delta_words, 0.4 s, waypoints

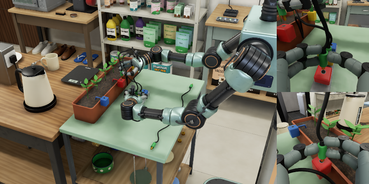R -112 848 1478, -85 21 -48, -50 -6 86, 7, tips 0 -14 129, 12 9 131, -12 11 132. L -26 911 1375, 15 21 97, 98 6 -17, 7, tips 0 14 129, 12 -9 131, -12 -11 131. Base. Camera 1827, -1 55 83, 100 2 0

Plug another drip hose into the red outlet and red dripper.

R left 3 up 4 near 3 tipnear 1 tipleft 1 close 7t500517490i500486492m500484491 L right 1 down 1 away 4 tipaway 1 close 7t500483490i500514492m500516490 B500500500
